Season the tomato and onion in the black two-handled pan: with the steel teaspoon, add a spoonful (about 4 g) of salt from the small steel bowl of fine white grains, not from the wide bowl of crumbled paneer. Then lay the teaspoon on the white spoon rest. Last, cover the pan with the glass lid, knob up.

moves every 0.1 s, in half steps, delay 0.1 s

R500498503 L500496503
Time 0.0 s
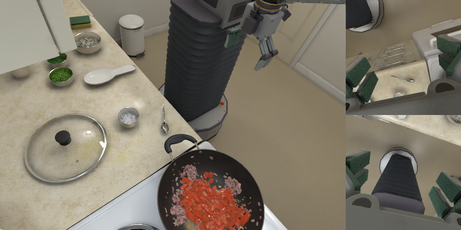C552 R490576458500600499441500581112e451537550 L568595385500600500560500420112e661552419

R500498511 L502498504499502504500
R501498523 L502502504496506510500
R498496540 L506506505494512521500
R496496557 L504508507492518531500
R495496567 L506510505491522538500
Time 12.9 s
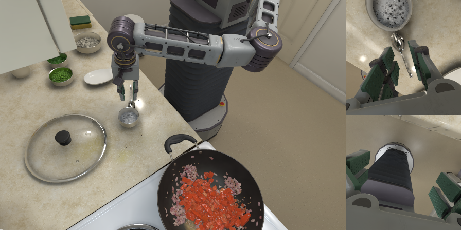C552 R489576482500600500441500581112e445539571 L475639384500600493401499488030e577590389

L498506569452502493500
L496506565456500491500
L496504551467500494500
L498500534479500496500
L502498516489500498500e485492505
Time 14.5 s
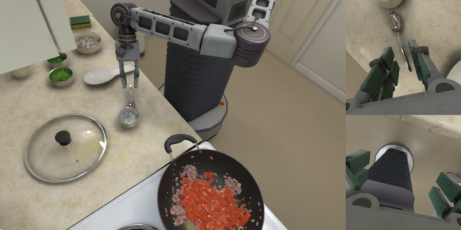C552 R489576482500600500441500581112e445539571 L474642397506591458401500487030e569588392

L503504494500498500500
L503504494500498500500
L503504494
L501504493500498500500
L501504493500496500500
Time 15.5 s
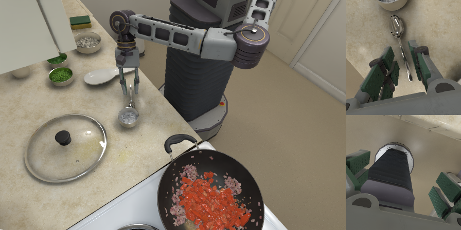C552 R489576482500600500441500581112e445539571 L475646393507591459401500484030e569590392

L501506501
L501504501
L500504503
L500504503
L500504503
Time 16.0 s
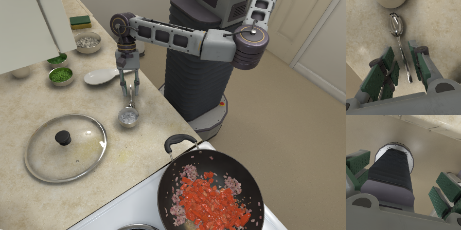C552 R489576482500600500441500581112e445539571 L475648393507591458401500484030e569590392

L501496501
hold
hold
hold
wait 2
L500498503500500500477
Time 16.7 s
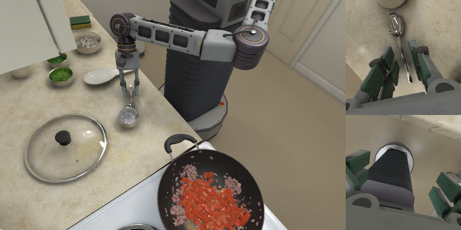C552 R489576482500600500441500581112e445539571 L475648393507591458401500484030e569591392

hold
hold
L501496501
hold
hold
hold
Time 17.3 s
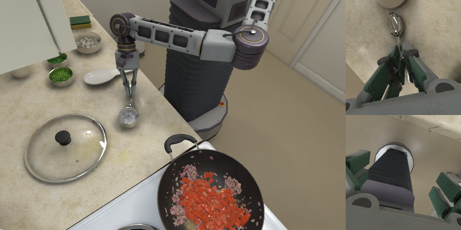C552 R489576482500600500441500581112e445539571 L475648393507591459401500484008e569591392

hold
L502490504
L502480507
L502462510499498501500
L500450511
L499444504500500500500
L500450492503500500500
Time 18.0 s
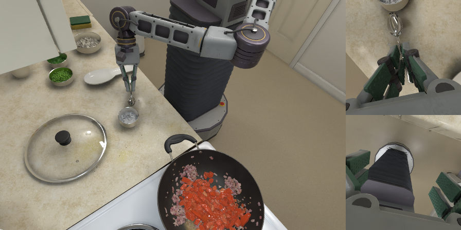C552 R489576482500600500441500581112e445539571 L475642395507591458401499483008e569589392

L502462469504500501500
L504474452509500503500
L505482442510502501500
L505486439509502503500
L503490453507500501500
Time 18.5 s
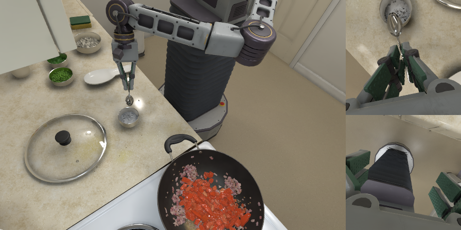C552 R489576482500600500441500581112e445539571 L475633386506593464401500484008e572586390

L503492470504500501500
L502492489501500501500
hold
hold
hold
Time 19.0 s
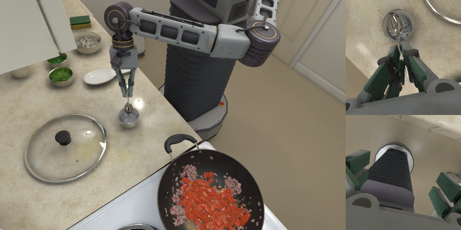C552 R489576482500600500441500581112e445539571 L475632378505594468401500484008e574585390

L500492503510500501500
L501486501523500505500
L501480499537500507500
L503476494544500509500e503502500
L503474491548500510500e497500500
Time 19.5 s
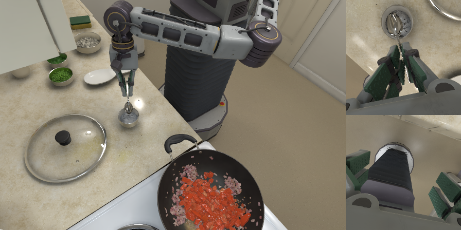C552 R489576482500600500441500581112e445539571 L475630378503598482401500484008e575586390

L502476489551500510500
L504482487551500510500
L504484484548500510500
L502496486540502507500
L501508490530500506500
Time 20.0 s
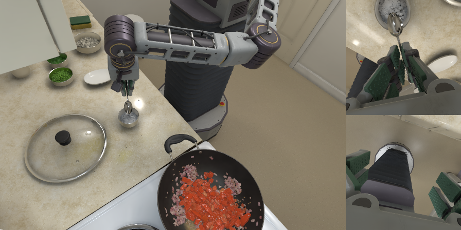C552 R489576482500600500441500581112e445539571 L476626374495596528401500484008e575588390

L503516494523500505500
L503518494519500504500
L503520497511500502500
L503520500
L500516508489500498500
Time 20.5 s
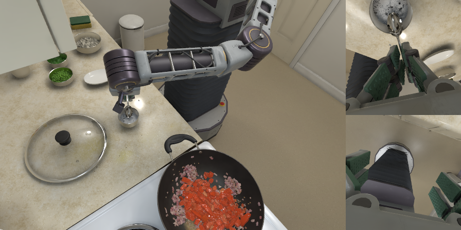C552 R489576482500600500441500581112e445539571 L476631372492587548401500484008e571592391

L499516513474500495500
L500514514467500494500
L502516510469500495500e513492495
L500514506472500495500
L501514501472500495500
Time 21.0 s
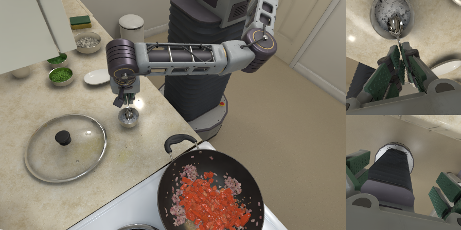C552 R489576483500600500441500581112e445539571 L476636373495596527401499484008e576591390

L501510499474500495500
L501508499474500495500
L501504501474498495500
L502502507472500495500
L500500511469500495500
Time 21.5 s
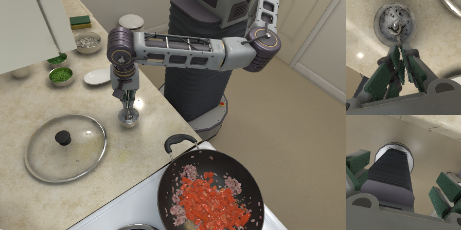C552 R489576482500600500441500581112e445539571 L476639373499600505401500484008e577590390

L499500513469500495500
L499498513467500494500
L500498514466500493500
L499496516467500494500
L499494516467500494500e476488505
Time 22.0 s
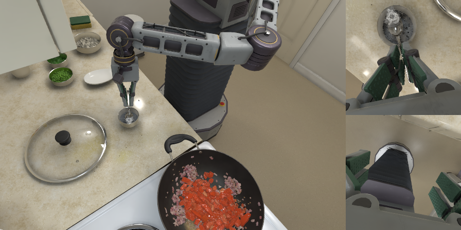C552 R489576482500600500441500581112e445539571 L476640375503597476401499484008e576589390

L499490516467500494500e476484505
L499486513470500494500
L499488510477500495500
L500488508483500498500
L502492504490500499500
